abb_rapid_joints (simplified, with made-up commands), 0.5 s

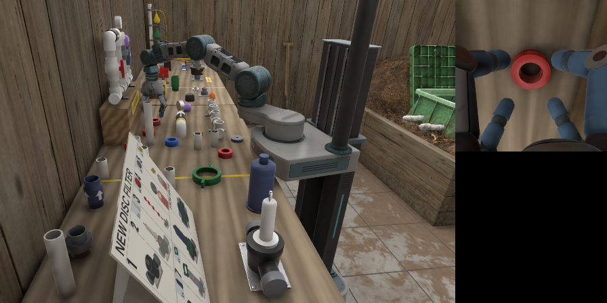R joints 64 -14 59 52 0 70 4, 466 -552 63, 0 1 -100, 59 -81 0, 71, tips 0 -45 157, 45 0 157, 0 44 157, -46 0 157. Torso joints 577. Base. Camera 629 946 558, -31 -85 -43, -94 33 4
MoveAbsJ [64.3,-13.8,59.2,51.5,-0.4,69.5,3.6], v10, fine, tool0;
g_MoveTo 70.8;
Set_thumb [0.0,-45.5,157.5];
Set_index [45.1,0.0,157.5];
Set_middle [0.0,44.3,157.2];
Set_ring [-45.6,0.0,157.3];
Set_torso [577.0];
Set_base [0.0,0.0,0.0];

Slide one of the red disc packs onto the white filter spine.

MoveAbsJ [64.4,-14.0,61.9,53.7,-0.3,64.1,3.6], v80, fine, tool0;
g_MoveTo 56.7;
Set_thumb [0.0,-37.7,157.9];
Set_index [36.6,0.0,158.0];
Set_middle [0.0,36.7,157.8];
Set_ring [-38.0,0.0,157.8];
